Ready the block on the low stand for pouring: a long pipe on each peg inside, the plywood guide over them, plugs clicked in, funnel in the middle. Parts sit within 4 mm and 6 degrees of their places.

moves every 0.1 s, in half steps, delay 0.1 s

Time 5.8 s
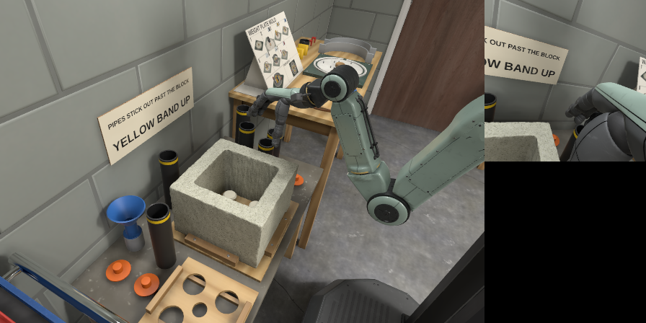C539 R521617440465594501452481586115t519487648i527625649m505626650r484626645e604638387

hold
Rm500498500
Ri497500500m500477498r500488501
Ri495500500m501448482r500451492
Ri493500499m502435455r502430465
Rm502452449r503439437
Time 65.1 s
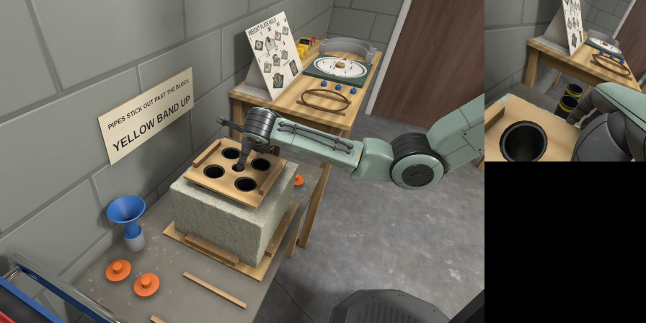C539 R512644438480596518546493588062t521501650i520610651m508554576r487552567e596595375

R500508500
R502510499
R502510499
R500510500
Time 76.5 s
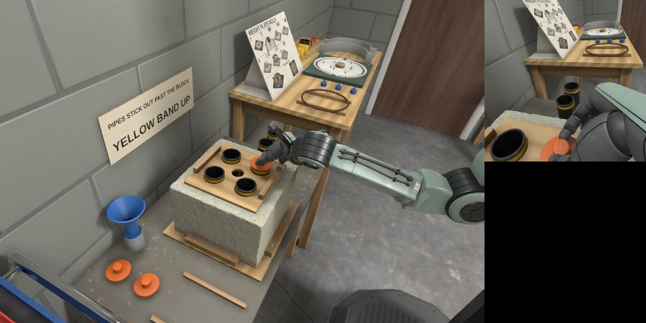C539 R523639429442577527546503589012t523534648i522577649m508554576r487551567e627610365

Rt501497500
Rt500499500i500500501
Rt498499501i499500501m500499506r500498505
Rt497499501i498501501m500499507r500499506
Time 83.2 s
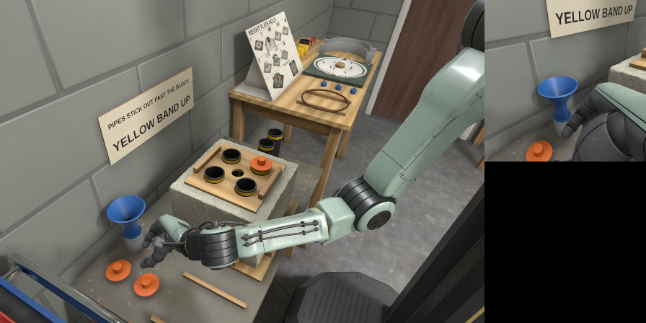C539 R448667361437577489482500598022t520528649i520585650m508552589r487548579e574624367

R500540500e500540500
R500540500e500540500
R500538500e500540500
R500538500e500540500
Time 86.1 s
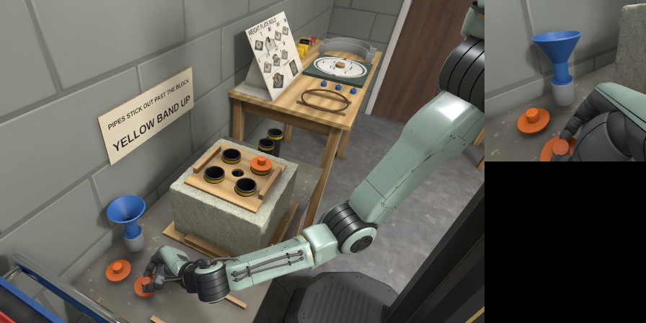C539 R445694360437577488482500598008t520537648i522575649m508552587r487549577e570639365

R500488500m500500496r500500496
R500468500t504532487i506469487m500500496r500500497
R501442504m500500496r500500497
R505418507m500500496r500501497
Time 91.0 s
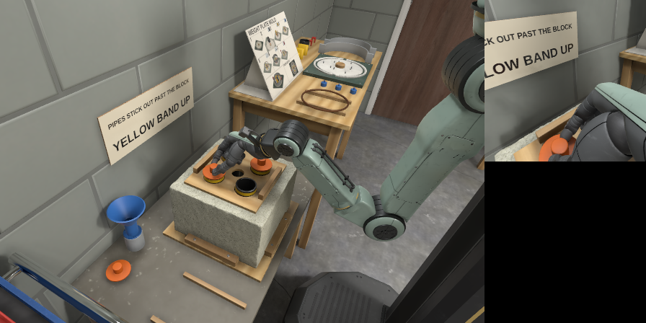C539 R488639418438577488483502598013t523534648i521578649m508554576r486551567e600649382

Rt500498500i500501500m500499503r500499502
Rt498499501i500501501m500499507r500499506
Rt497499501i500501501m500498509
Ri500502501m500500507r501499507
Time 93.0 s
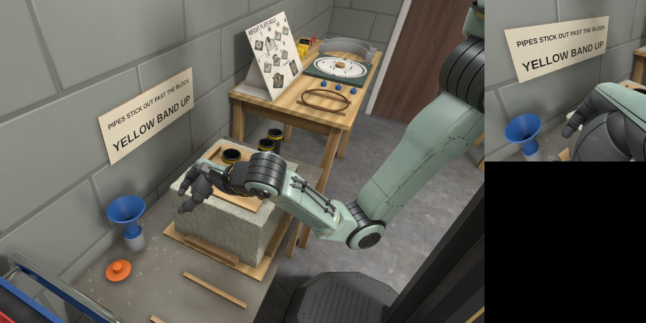C539 R465637372439579489483501599022t520528648i520585650m508552589r487548580e577643370

R433560454
R430566465
R431572478500500500500
R431576491
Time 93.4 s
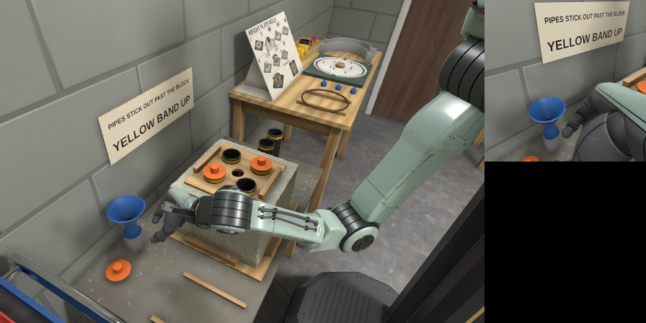C539 R452650365440580490483500599022t520528648i520585650m508552589r487548580e569639366

R432578501
R434580513
R437580520500500500500
R441576525
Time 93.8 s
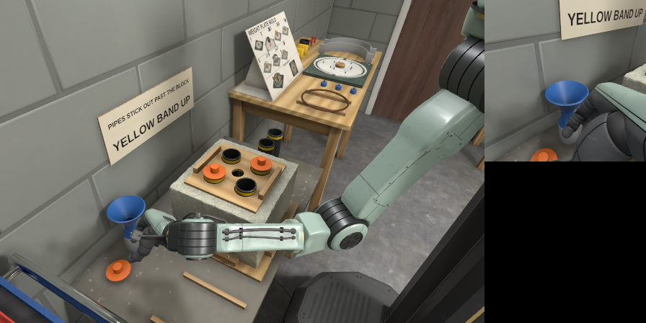C539 R437667365441580490483500599022t520528648i520585650m508552589r487548580e560634365

R449572529
R460558525
R471540521
R484520516
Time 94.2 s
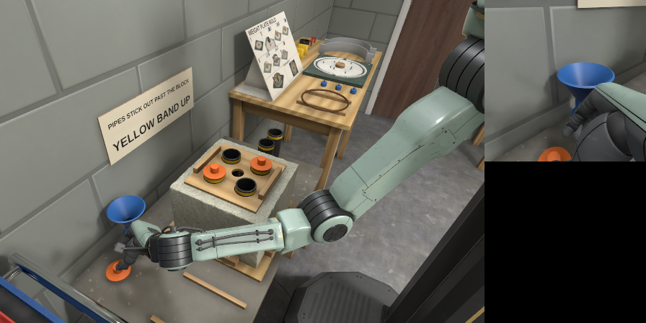C539 R426682369441580490483500599022t520528648i520585650m508552589r487548580e551628366

R496506508
hold
hold
R496516501
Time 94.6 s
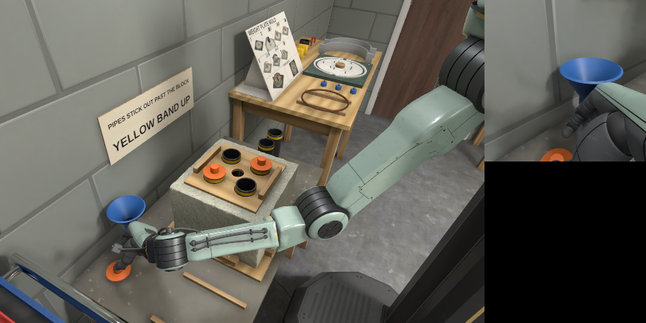C539 R425683370440580490483500599022t520528648i520585650m508552589r487548580e551628366

R492532501
R489536500
R491534499
R494532500
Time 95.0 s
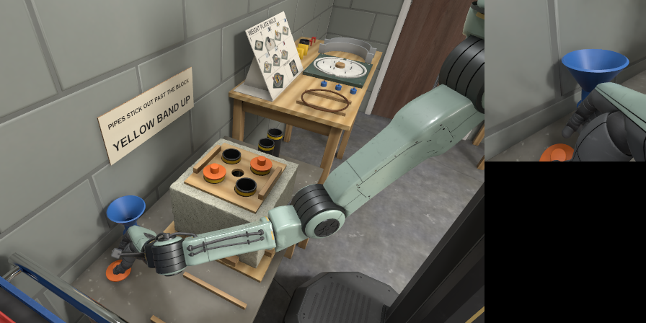C539 R423690370441580490483500599022t520528648i520585650m508552589r487548580e546624365

R494524500
R496514499
hold
hold
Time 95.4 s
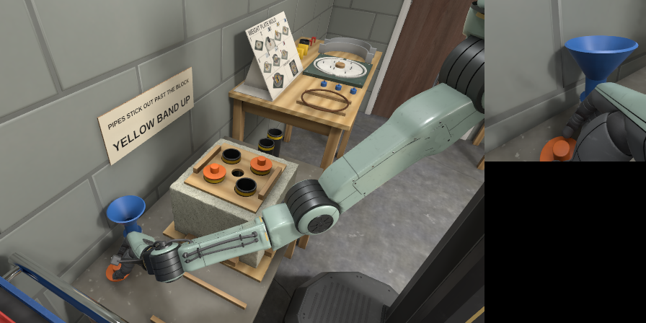C539 R422694370441580490483500599022t520528648i520585650m508552589r487548580e543622364

Rt500501500i500498500
Rt500505500i501494500
Rt500508500i501491500
Rt499511500i501489500
Rt500510500
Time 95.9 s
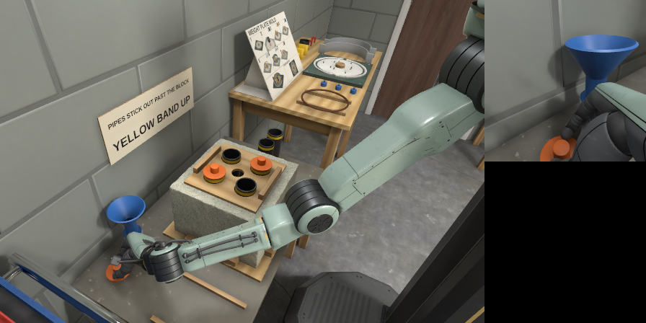C539 R422694370441580490483500599011t520535649i521577650m508552589r487548580e543622364

Rt500499500i500499500
Rt501510496i502487495m500500498r500500498
Rt503523491i505474490m500500496r500500496
R502498499t504534486i506467485
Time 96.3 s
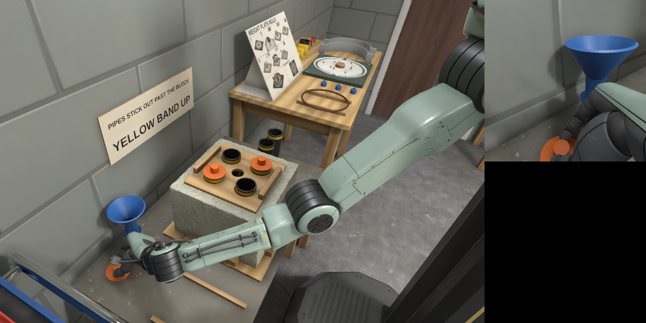C539 R422694370441580490483500599009t519535648i521575650m508552588r487548579e544622364

R507484491t504533487i506469486m500500496r500500496
R513468483i504468486m500500496r500500497
R517456475t505532488m500500496r500500497
R519446470i506468486m500500496r500501497
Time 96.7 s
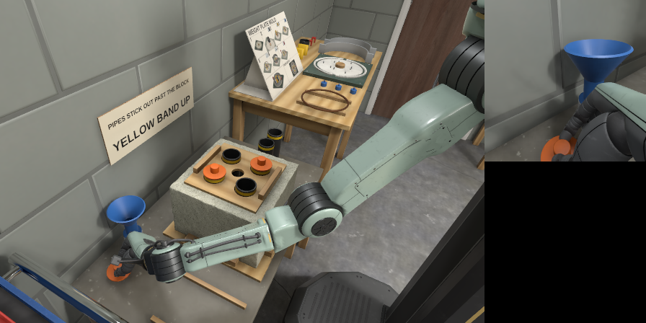C539 R424689368441580490483500599007t518537648i522574650m508552583r487548574e549626364

R525432470
R532420472499502498500t507532488m500500496r500501497
R539412484500506500500
R542408500500508500500m500501497r500501497
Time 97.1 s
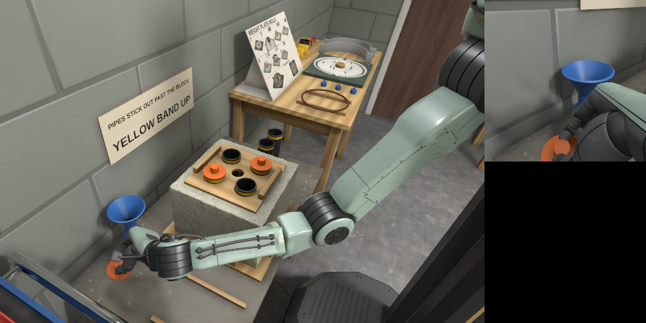C539 R430674361441580490484500599007t518537648i522574650m508552579r487549570e556631362

R545412520500508500500
R543418542500510500500
R541428562500512500500t507533487m500501499r499502499
R539438573502512499500
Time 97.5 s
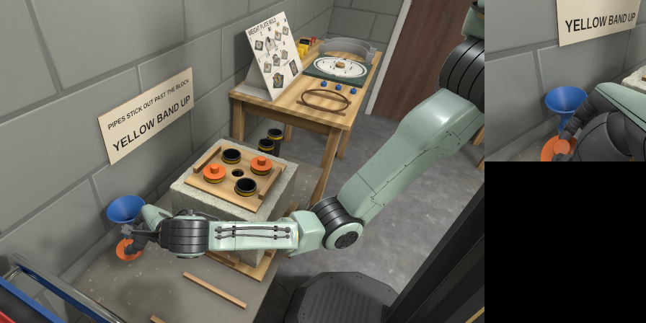C539 R440655367440580494491500600008t519537648i522574650m508553577r487550568e561635365

R537446580502512499500
R535452587500512500500
R534456590500512500500
R534456590502512499500
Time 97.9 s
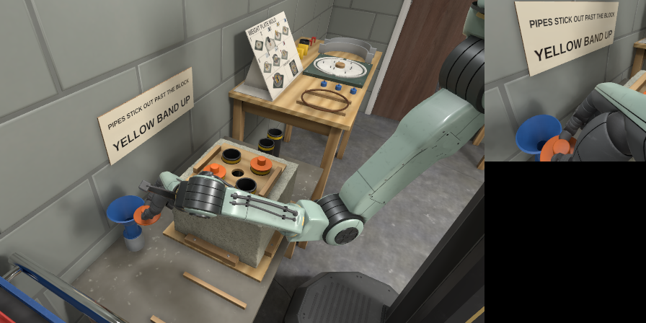C539 R450642388440580500500501600008t519537648i522574650m508554576r486552567e563637371

R536456589502512499500
R538456588500512500500
R542460587500512500500
R547466585502512499500
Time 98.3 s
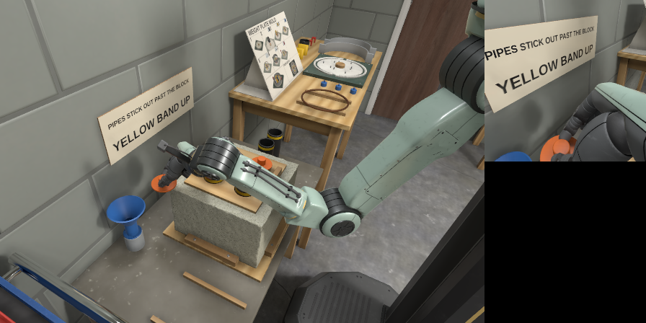C539 R458633407440580505508501600008t520537648i522574650m508554576r486552567e564638378

R557472582502512499500
R563478577500510500500
R572486572500510500500
R577492568502510499500
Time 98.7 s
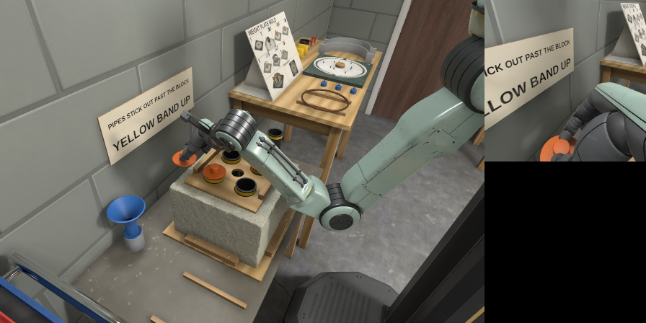C539 R470628423440580509515501599008t520537648i522574650m508554576r486552567e570641384

R583500560502508499500
R585508555500506500500
R584514545500506500500
R578516536
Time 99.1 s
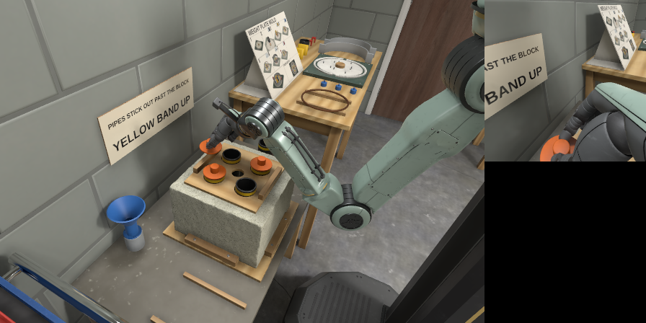C539 R491629437441580512521501598008t520537648i522574650m508554576r486552567e583645386

R557516522
R534516513
R515510505
R503504501501502497500
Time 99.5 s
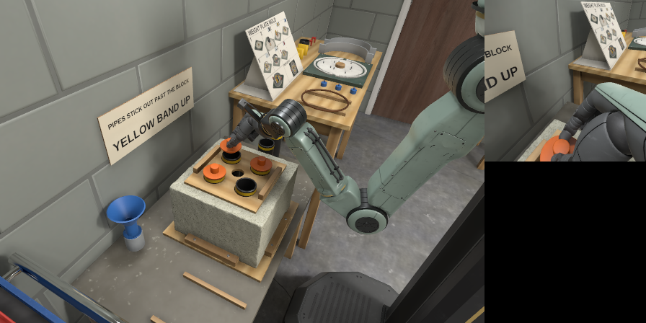C539 R500632441441580512521500598008t520537648i522574650m508554576r486552567e591647386

hold
hold
Rt507533487
hold
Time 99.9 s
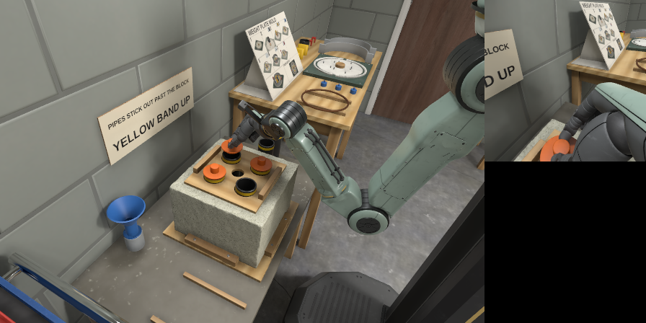C539 R500632441442580513522500598008t520537648i522574650m508554576r486552567e591647386

R500506500498500501500
R501520502494500500500
R501532502494500500500
R501532502
